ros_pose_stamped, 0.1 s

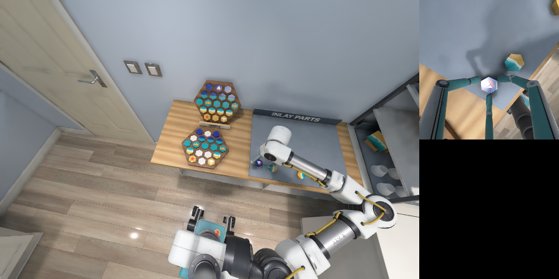R 503 -177 27, 0 1 -100, -99 -14 0, 48, tips 0 -30 200, 26 15 200, -26 15 200. Base. Camera 130 9 879, 46 13 -88, 26 -97 -1
pose: {position: {x: 0.5030, y: -0.1770, z: 0.0270}, orientation: {x: -0.754, y: 0.657, z: 0.002, w: 0.002}}
gripper: {position: 0.0479}
thumb: {thumb_x: 0.0000, thumb_y: -0.0300, thumb_z: 0.1996}
index: {index_x: 0.0263, index_y: 0.0151, index_z: 0.1995}
middle: {middle_x: -0.0265, middle_y: 0.0154, middle_z: 0.1995}
base: {forward: 0.0000, left: 0.0000, turn_left: 0.000}

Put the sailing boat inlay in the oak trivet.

pose: {position: {x: 0.5030, y: -0.1774, z: 0.0249}, orientation: {x: -0.753, y: 0.658, z: 0.001, w: 0.003}}
gripper: {position: 0.0284}
thumb: {thumb_x: 0.0000, thumb_y: -0.0242, thumb_z: 0.1996}
index: {index_x: 0.0216, index_y: 0.0119, index_z: 0.1995}
middle: {middle_x: -0.0218, middle_y: 0.0120, middle_z: 0.1995}
base: {forward: 0.0001, left: -0.0001, turn_left: 0.000}
